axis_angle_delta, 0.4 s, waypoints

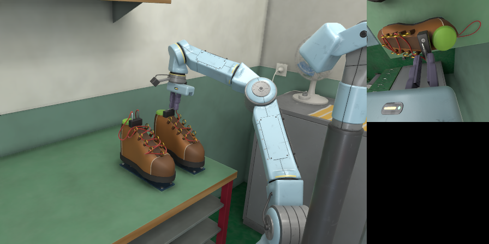R 603 -70 205, -1 16 -99, 100 2 0, 13. Base. Camera -193 708 563, 64 -68 -36, -71 -70 5

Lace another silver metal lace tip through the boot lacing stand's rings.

position: 0.2 -0.2 0.0; rotation: -0.99 -0.12 0.00 3.7
base: 0.0 0.0 0.0
